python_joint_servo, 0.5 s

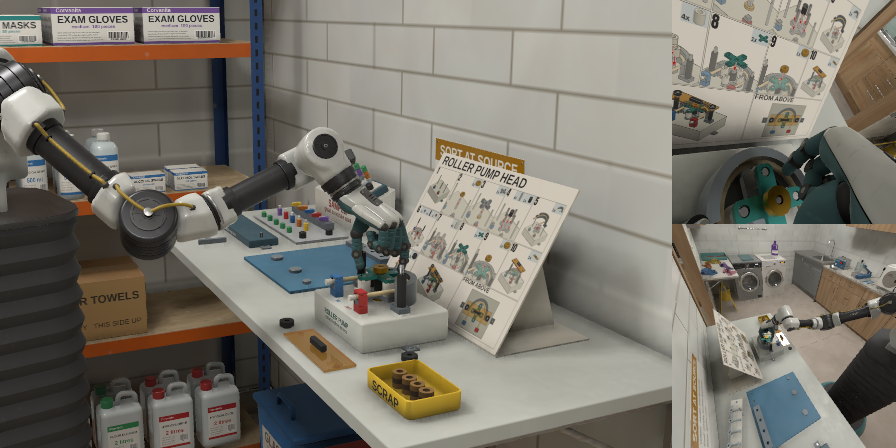R joints 28 43 80 13 -84 44, 497 -596 119, 1 0 -100, 57 -82 1, 38, tips 15 10 124, 15 83 126, 6 44 72, -10 41 61, -21 39 57. Torso joints 433. Base. Camera -451 -1739 554, 58 78 -24, 80 -60 0
arm.servo_j([0.492, 0.743, 1.397, 0.222, -1.464, 0.776])
arm.gripper.move(0.038)
arm.move_thumb(0.015, 0.010, 0.124)
arm.move_index(0.015, 0.083, 0.126)
arm.move_middle(0.006, 0.044, 0.072)
arm.move_ring(-0.010, 0.041, 0.061)
arm.move_little(-0.021, 0.039, 0.057)
torso.move(0.433)
base.move(0.000, 0.000, 0.000)

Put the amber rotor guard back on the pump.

arm.servo_j([0.406, 0.839, 1.527, 0.278, -1.580, 0.940])
arm.move_middle(0.006, 0.044, 0.074)
arm.move_ring(-0.010, 0.041, 0.065)
arm.move_little(-0.021, 0.039, 0.060)
